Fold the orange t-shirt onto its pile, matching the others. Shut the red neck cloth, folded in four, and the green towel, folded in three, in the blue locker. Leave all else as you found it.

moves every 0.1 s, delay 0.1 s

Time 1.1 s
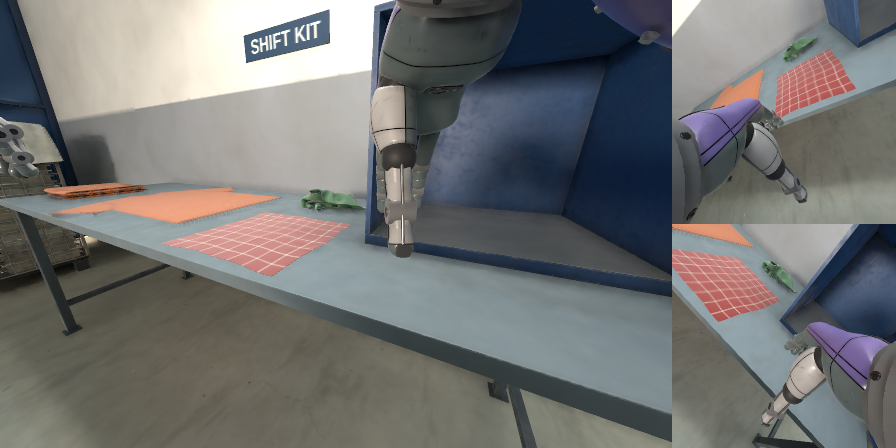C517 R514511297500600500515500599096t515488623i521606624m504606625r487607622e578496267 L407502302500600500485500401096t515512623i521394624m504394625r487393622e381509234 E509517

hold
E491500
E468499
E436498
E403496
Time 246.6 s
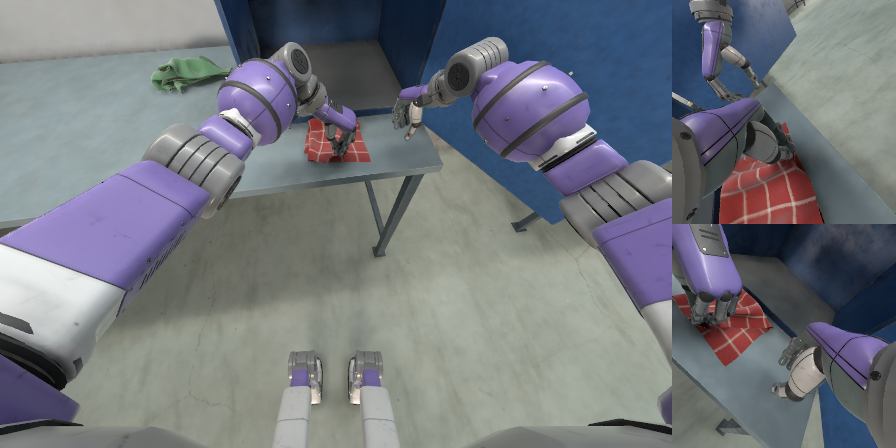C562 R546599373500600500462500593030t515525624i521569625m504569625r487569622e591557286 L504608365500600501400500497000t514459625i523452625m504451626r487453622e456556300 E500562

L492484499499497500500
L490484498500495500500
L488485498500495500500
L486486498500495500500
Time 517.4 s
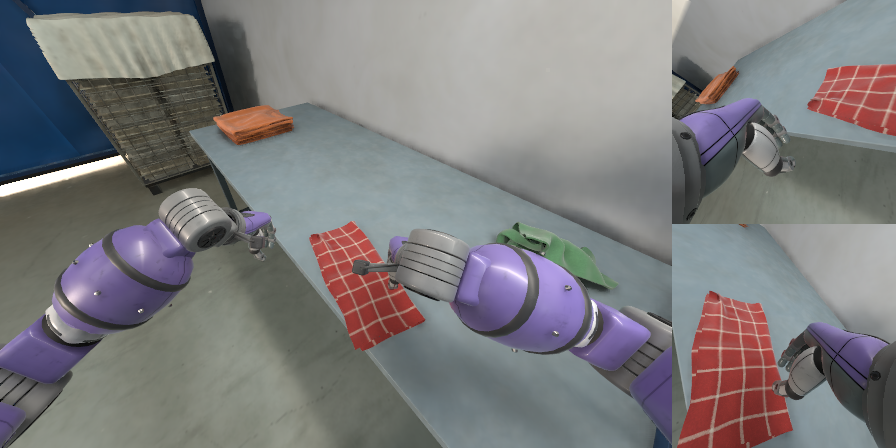C544 R532602315500600500522500598023t515528624i521566625m504566625r487566622e596574269 L460602332500600501485501401023t515472624i521434626m504434625r487433622e404578259 E500545

hold
hold
R501500505500497500500t500498500i500503500m500502500r500503500 L505500497500498500500t500503501i500497500m500497500r500497500
R500500510500495501500t500492500i500508500m500508500r500509500 L510500495500496499500t500508501i500492500m500492500r500492500
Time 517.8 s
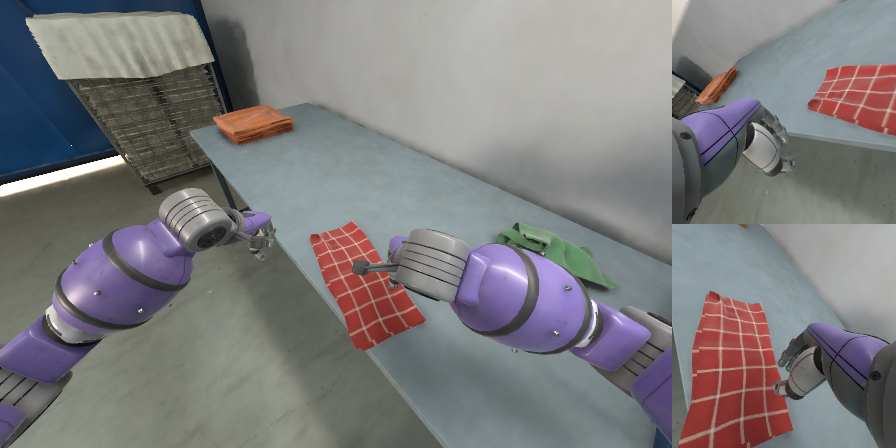C544 R532602315500600500521500598023t515527624i521566625m504566625r487566622e596574269 L460602332500600501485501401023t515472624i521434626m504434625r487433622e404578259 E500545

R500500516500492502500 L517500493500495499500t500508500i500492500
R501501519501489502500 L522501491500493499500
R501501520501488502500 L524502491501492498500
R501502519501488502500 L525502491501492498500
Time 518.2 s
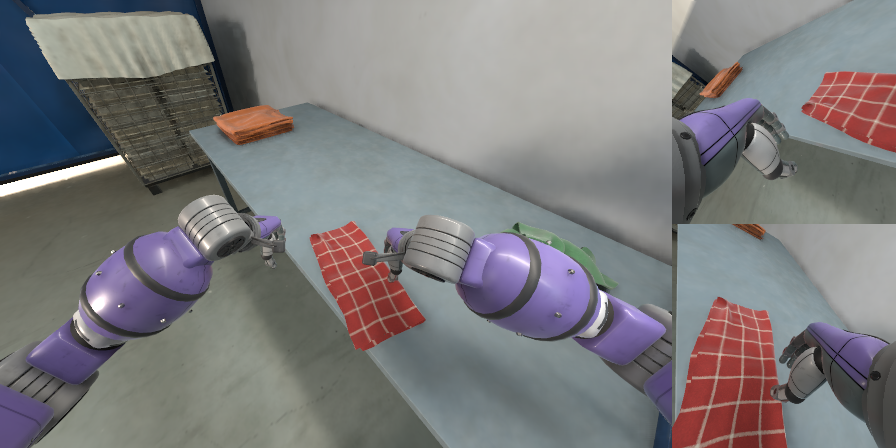C544 R532602322498600501508500600039t515520624i521574625m504574625r487575622e599571268 L468602329502600501494501400039t515480624i521426626m504426625r487426622e409582260 E500545

R500502517501488502500 L524503492500492499500
R500503516500488502500 L524503494500492499500
R499503515500488502500 L525503495500492498500
R498504513501488502500 L525504495500492498500
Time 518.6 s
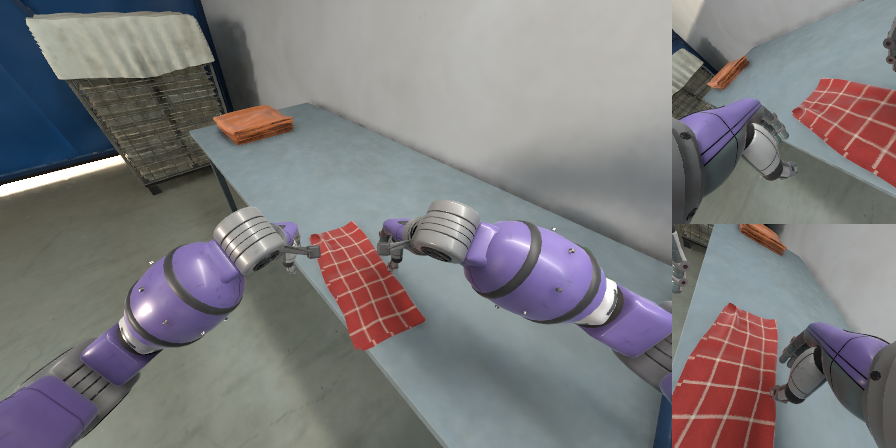C544 R532603330495600500489500599039t515520624i521574625m504574625r487575622e601569268 L479603326504600502506502400039t515480624i521426626m504426625r487425622e419587263 E500545

R498504511501488502500 L524504496500492499500
R498505509500488502500 L524505496500492499500
R497508508500488503500 L524508497501492498500
R497511507500488503500 L524511498501491497500e523507501
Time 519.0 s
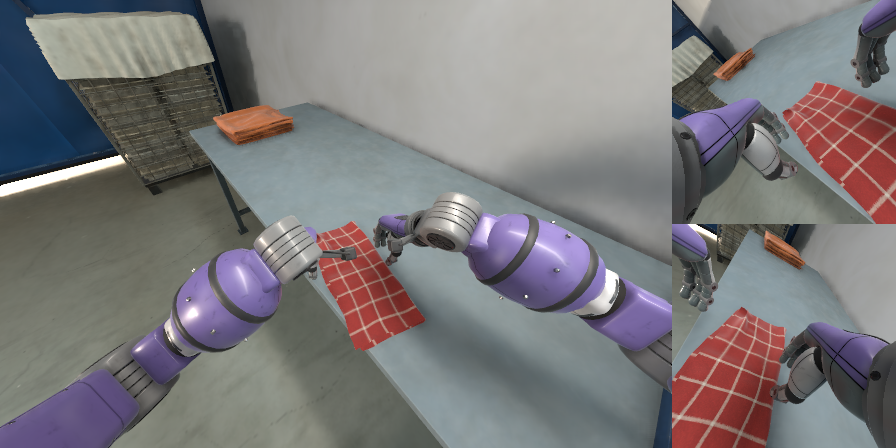C544 R530606334493600499471499596039t515520624i521574625m504574625r487575622e603567268 L490605324506600503519502402039t515480624i521426626m504426625r487425622e431591265 E500545

R497515506499489503500 L525515500501491497500e523506500
R497517505499490503500 L524518502501491498500e524506499
R497516504500491502500 L520517502500492498500
R498512502500493501500 L514512502500495498500
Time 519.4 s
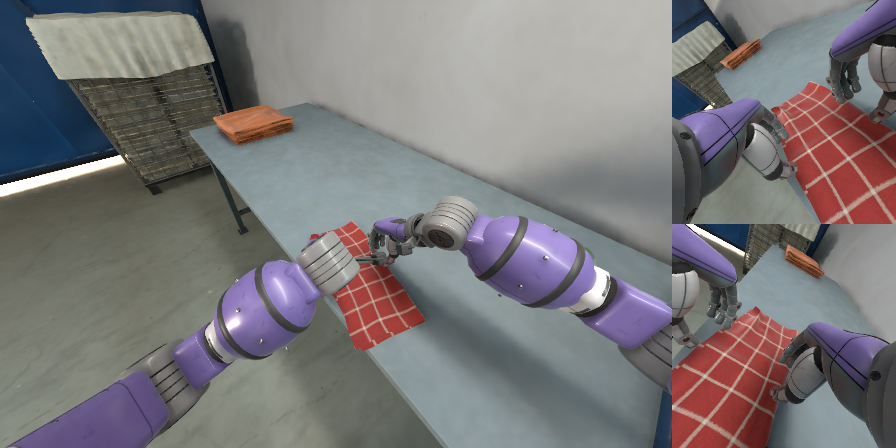C544 R529612337489599497456498590039t515520624i521574625m504574625r487575622e602567268 L500612325509599505532502405040t515481624i521426626m504426625r487425622e441594265 E500545

R499507501 L508506501
L502502500501499500500
L500500500
hold
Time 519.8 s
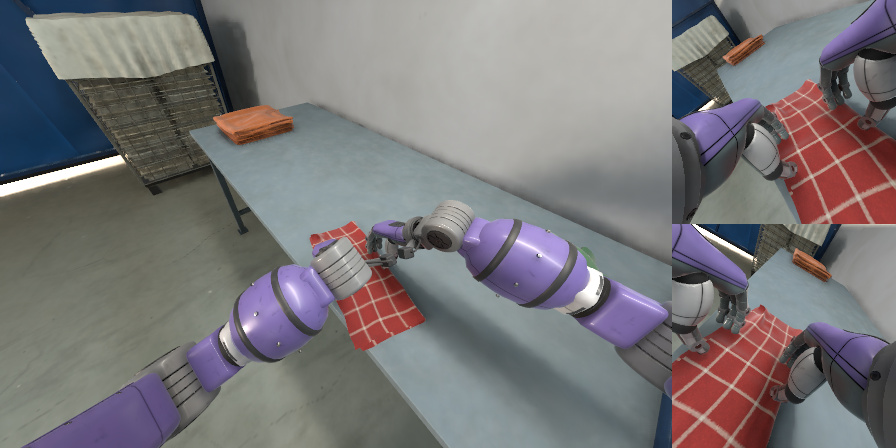C544 R529615337489599496452498588039t515520624i521574625m504574625r487575622e602568268 L503615325510599506536502407040t515481624i521426626m504426625r487425622e445595264 E500545

hold
R500502500 L500502501
R500505500e500499501 L500505501500501500500
R499509500499501500500 L499509502500502499500
R500511500499502500500 L498511502
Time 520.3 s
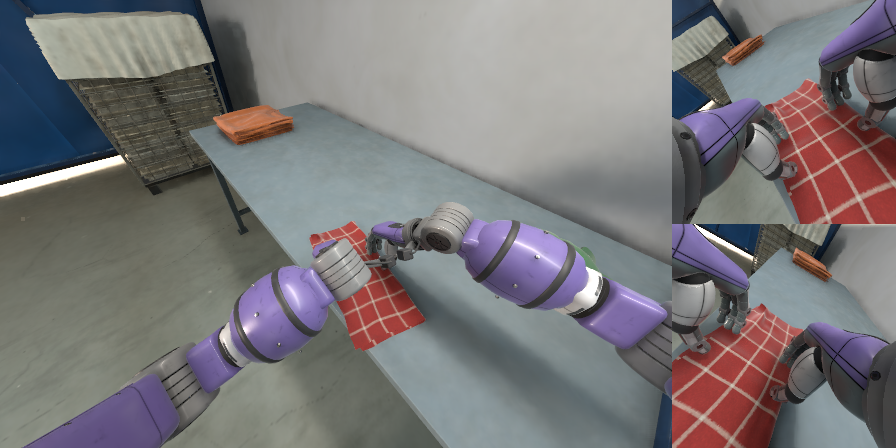C544 R529616337489599496452498588039t515520624i521574625m504574625r487575622e602568268 L503616325511599506535502406040t515481624i521426626m504426625r487425622e445595264 E500545

R499510500 L498509502499501500500
R500507500500501501500 L499507501500501500500
L500503501
R500501500
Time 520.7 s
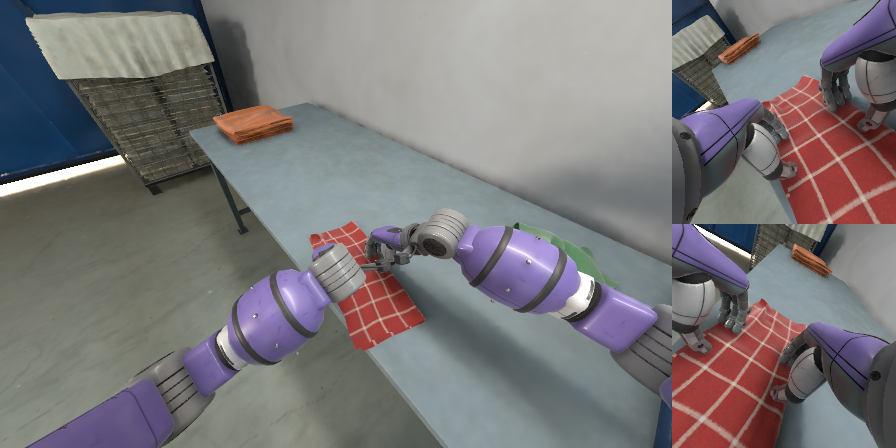C544 R528620337488599495454499589039t515520624i521574625m504574625r487575622e601569267 L502620326511599506533502406040t515481624i521426626m504426625r487425622e443596263 E500545

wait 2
R500501500 L500501500
R500502500 L500502500
R499503500 L500502500
R499504500 L500502500
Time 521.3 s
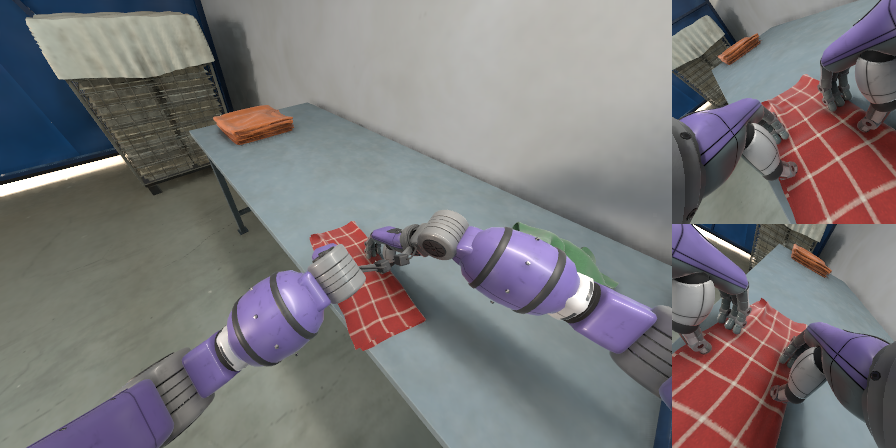C544 R528620337488599495454498589039t515520624i521574625m504574625r487575622e601570267 L502620326511599506533502406040t515481624i521426626m504426625r487425622e443596262 E500545

R500504500
R500505500 L501502500
Rm500501501
L500502501
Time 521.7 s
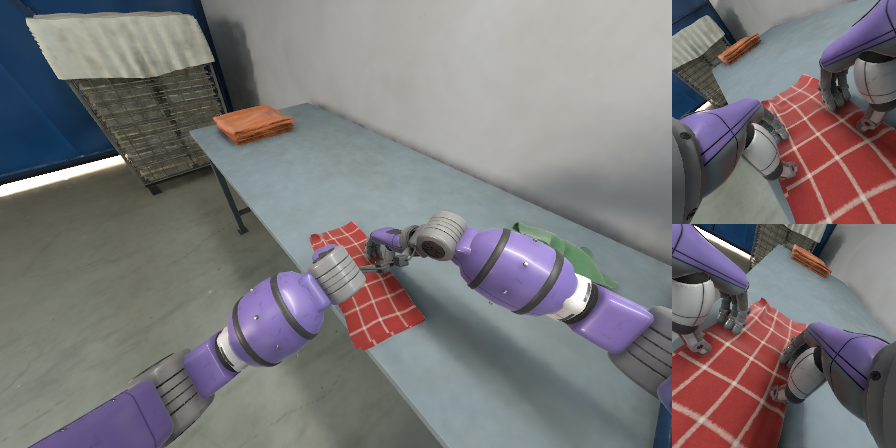C544 R528621337488599496454498589039t515519624i521574625m504573625r487575622e601570267 L503621326511599506533502406040t515481624i521426626m504426625r487425622e443596262 E500545

Rm500502501 L500503501
R500504499
Rt500501500
Lt501499501
Rm500503502 Lm499499501
Rt500501500
hold
Lm500499501
hold
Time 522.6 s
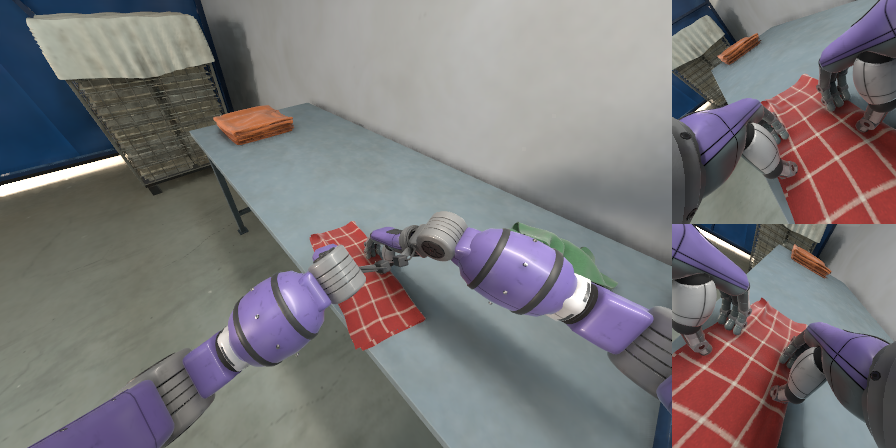C544 R528621338488599496454498589039t515519624i521574625m504573625r487575622e601570267 L503620327511599506533502406039t515480625i521426626m504426625r487425622e443596263 E500545

R500505499m500504502 L500504500
Rt500505500i500495500m500496501r500495500 Lt501493500i500506500m500505501r500506500
L500503500m500505500
Rt500505500i500495500m500495500r500495500 L500503500499500500500i500506500m500505500r500506500
Rt500504500i500495500m500495500r500495500 Lt500494500i500506500m500505500r500506500
Rt500504500i500495500m500495500r500495500 Lt500494499i500506500m500505500r500506500
